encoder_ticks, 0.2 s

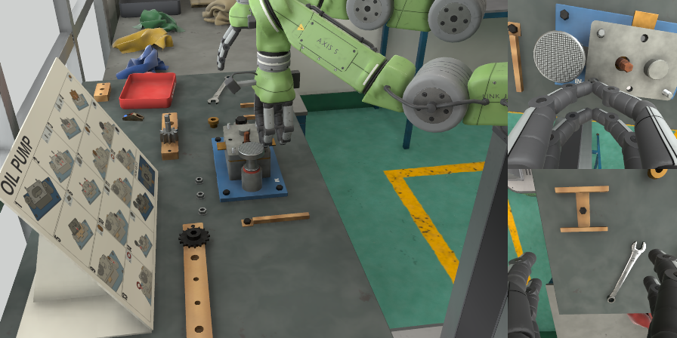R joints 33 -13 91 33 123 144 89, 444 -432 111, 0 0 -100, 100 1 0, 126, tips 18 -74 147, 18 74 146, -18 74 147, -18 -75 147. L joints -36 -5 71 50 65 -153 -162, 442 -64 93, 0 0 -100, 12 -99 0, 0, tips 18 6 146, 18 -7 146, -18 -6 146, -18 6 147. Torso joints 826. Base. Camera 584 834 606, -10 -84 -54, -99 12 -2
2421,1900,3080,2428,3442,3692,3064,126,18,-74,147,18,74,146,-18,74,147,-18,-75,147,1640,1986,2855,2614,2784,302,200,0,18,6,146,18,-7,146,-18,-6,146,-18,6,147,826,0,0,2048

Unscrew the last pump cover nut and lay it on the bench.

2420,1901,3079,2427,3442,3692,3064,126,18,-74,146,18,74,147,-18,74,147,-18,-74,147,1639,1989,2852,2611,2781,306,206,0,18,-3,142,18,7,139,-18,9,139,-18,-9,139,826,0,0,2048
